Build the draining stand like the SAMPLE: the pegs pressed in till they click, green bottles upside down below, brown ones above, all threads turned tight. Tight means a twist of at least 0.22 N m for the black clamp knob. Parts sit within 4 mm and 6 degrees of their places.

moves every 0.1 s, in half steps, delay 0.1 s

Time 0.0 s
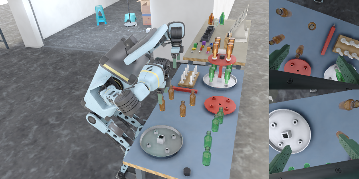C533 R520694519499600501535500594110e474653459 L552678593500600500535500594110e556644667

hold
B500502502
B499506508
B498511515
B497516522
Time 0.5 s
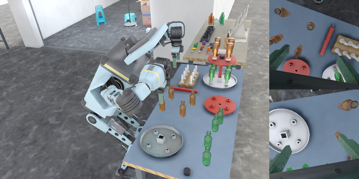C533 R522695523499600501533500594110e478653462 L552678598500600501533499594110e554643672

B496521529
B495526535
B494530539
B493532543
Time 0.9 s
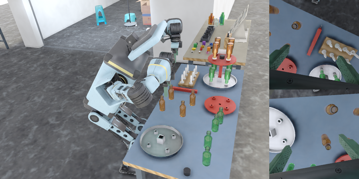C533 R530695540499600501525500597110e489653473 L553678617500600501524499597110e550643687

B493534546
B493535547
B493535547
B493534546
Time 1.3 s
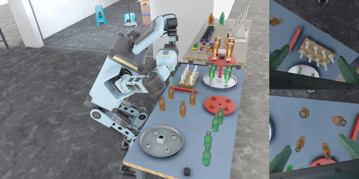C533 R539694568499600500511500599110e507653495 L551678647500600500510500599110e538644716

B493533545
B494530541
B495527536
B496523531
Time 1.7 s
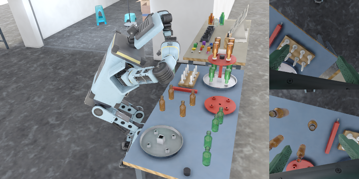C533 R544694598499600500496500600110e525653524 L544678678500600500496500600110e519644747

B496518525
B497513518
B499508511
hold
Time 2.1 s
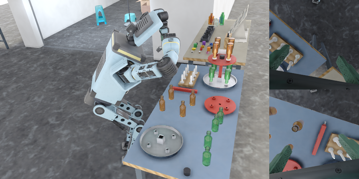C533 R544694610499600500491500600110e529653534 L540678690500600500490500600110e512644757

hold
hold
hold
hold
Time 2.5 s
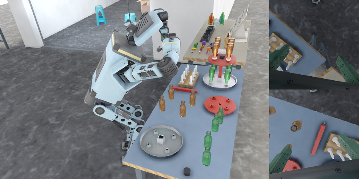C533 R545694610499600500490500600110e530653536 L540678690500600501490499600110e511644758

hold
hold
R523520524500496500460
R547542551500490500460
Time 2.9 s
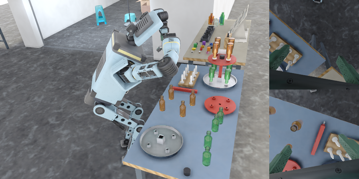C533 R545695610499600500490500600110e530653536 L540678690500600501490499599110e511644758

R557550563500488500460
R555550561500488498460
R554548558500488498460
R554548558500488498471e533518559
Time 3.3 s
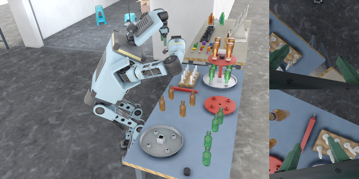C533 R557706623499600500481500598054e539657547 L540678690500600501490499599110e511643758

R555550561500488498500e530518563
R550552556500490498500
R534546537500492498500
R517536516500494498500
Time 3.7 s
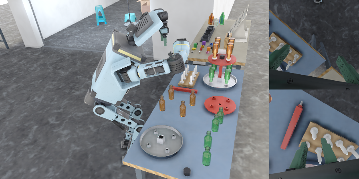C533 R569718636500600500473500596032e547663563 L541678690500600501490499599110e511644758

R505520505
hold
hold
R498526491
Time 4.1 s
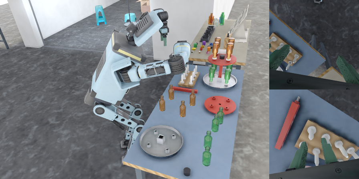C533 R569721637500600500471500596032e547665563 L540678690500600501490499599110e511644758

R496552485
R497566489
R499564496e503524497
R500556500
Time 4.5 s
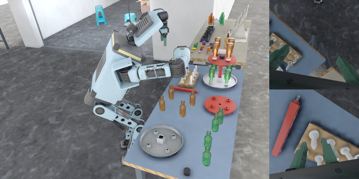C533 R568732635500600500471500596032e548670561 L540678690500600501490499599110e511644758

R500546500
R500528500
hold
hold
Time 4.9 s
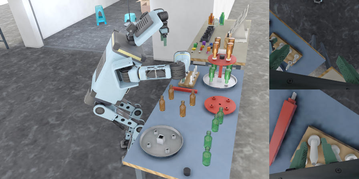C533 R568740635500600500471500596032e548674561 L540678690500600501490499599110e511643758

R502498500500500500468
hold
R500500500
hold
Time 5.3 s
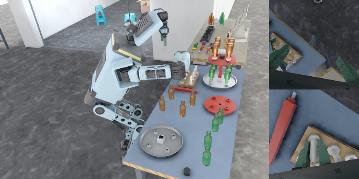C533 R569740635500600500471500596013e548674561 L540678690500600501490499599110e511643758

hold
hold
R500494500
R500466500
R500440500
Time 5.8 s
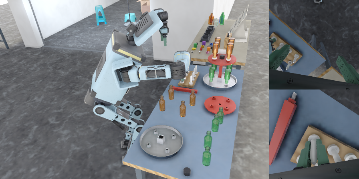C533 R568738635500600500471500596013e548674561 L540678690500600501490499599110e511643758

R498456500
hold
R500500500
hold
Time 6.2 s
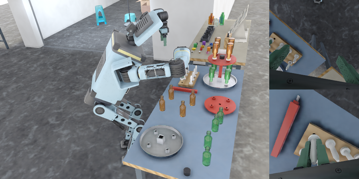C533 R568731635500600500471500596013e548670561 L540678690500600501490499599110e511643758

R500496498
R497472489
R494448476e487472476
R485442451e477470451
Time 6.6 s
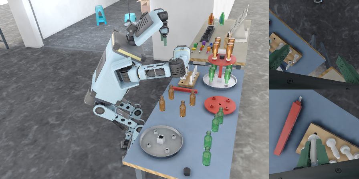C533 R568727633500600500471500596013e547669560 L540678690500600501490500599110e511643758

R475448424e466476428
R471460407500502502500e457482415
R473472401500506502500
R471478400500512500500
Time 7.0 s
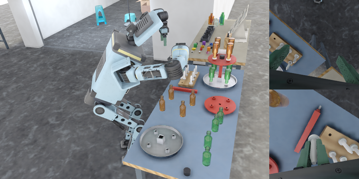C533 R563716616500600500472500596013e540663546 L540678690500600500490500600110e511643758

R471480400500518500500
R471480400500520502500
R471480400500520502500
R471480400498520500500e424508432
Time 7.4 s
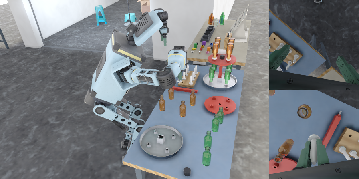C533 R556712594500600501485499599013e527665526 L540678690500600500490500599110e511644758

R471478400498520500500e419512435
R470478402500520502500e421520444
R470480402500520502500e421522452
R471480400500520500500
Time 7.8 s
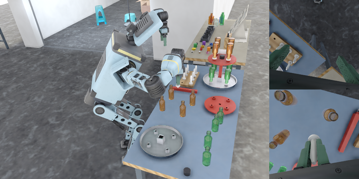C533 R550707572500600501501499600013e509668512 L540678690500600500490500599110e511643758

R471482400498520500500
R471484398498520501500
R473488401500520502500
R473494399500520500500
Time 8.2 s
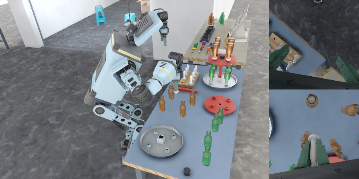C533 R543703550500600500516500599013e491675504 L540678690500600500490500599110e511644758

R474502397500520500500
R476512397498520500500
R477522402498520501500
R479530402500520502500e437514497 Le500500500
